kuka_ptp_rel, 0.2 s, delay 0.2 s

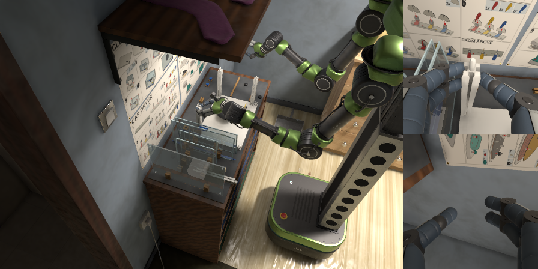R joints 16 8 106 -7 -83 -1, 657 -413 1048, 88 -33 -33, 35 1 94, 36, tips 0 -27 145, 12 26 146, -12 26 146. L joints -1 10 95 50 -56 57, 722 139 1036, 88 -1 -47, -1 -100 0, 16, tips 0 17 145, 12 -16 146, -12 -16 146. Torso joints 708. Base. Camera 323 1136 2105, 24 -60 -76, -93 -36 0

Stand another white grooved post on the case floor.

R: GRIP(36.2)
L: PTP_REL {A1 0.08, A2 0.39, A3 -0.87, A4 0.30, A5 0.25, A6 -0.50}
L: GRIP(0.8)
